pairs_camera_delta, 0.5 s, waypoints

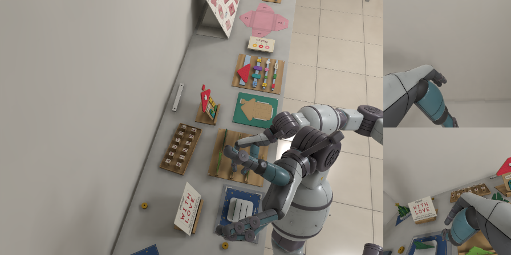R 193 166 1337, -29 95 8, -89 -30 33, 3, tips 21 41 153, 24 75 155, 9 54 93. L 72 117 614, -92 -16 -35, 6 -96 28, 119, tips 21 14 152, 30 -130 154, 6 -130 154. Base. Camera 1314, -2 -55 -83

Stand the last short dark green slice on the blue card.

R: position x=+5 y=-79 z=+65 rotation rx=+0.4 ry=+0.3 rz=-0.6 thumb thumb_x=+0 thumb_y=-1 thumb_z=+0 index index_x=+0 index_y=+0 index_z=+0 middle middle_x=+0 middle_y=+0 middle_z=+0 | L: position x=+0 y=+0 z=+0 thumb thumb_x=+0 thumb_y=+0 thumb_z=+0 index index_x=+0 index_y=+0 index_z=+0 middle middle_x=+0 middle_y=+0 middle_z=+0 | base forward=+0 left=+0 turn_left=+0.0
